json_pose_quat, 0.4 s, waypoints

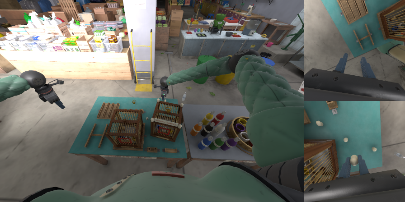R 817 -201 925, 0 0 -100, 99 -15 0, 22. L 631 541 1150, 0 0 -100, -76 -65 0, 40. Base. Head -7 49. Camera 142 -6 1678, 65 -8 -76, -12 -99 0
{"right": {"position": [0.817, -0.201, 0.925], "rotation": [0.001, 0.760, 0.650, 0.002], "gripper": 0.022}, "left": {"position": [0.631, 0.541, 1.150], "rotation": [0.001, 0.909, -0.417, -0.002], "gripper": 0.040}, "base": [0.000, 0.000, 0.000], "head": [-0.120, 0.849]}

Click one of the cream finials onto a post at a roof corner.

{"right": {"position": [0.786, -0.081, 1.023], "rotation": [0.000, 0.760, 0.650, 0.000], "gripper": 0.000}, "left": {"position": [0.632, 0.541, 1.150]}, "head": [-0.117, 0.849]}
